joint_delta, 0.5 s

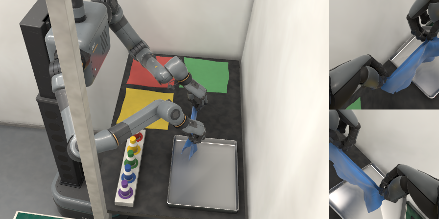R joints 25 56 -40 117 36 -63 40, 572 -182 177, 1 0 -100, 96 29 1, 0, tips 17 41 122, 24 55 124, 6 51 124, -14 43 56. L joints 25 13 -43 107 0 -89 49, 547 3 178, 0 0 -100, -100 6 0, 0, tips 15 -51 120, 25 -60 126, 6 -57 122, -14 -43 56. Torso joints 742. Base. Camera 650 -1233 1492, -13 66 -74, 98 22 2

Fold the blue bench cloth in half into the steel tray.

R407620585515599589427500t503522490i499488495m500488493r500500500 L628487365431556485664500t505484491i498517493m500504498r500500500
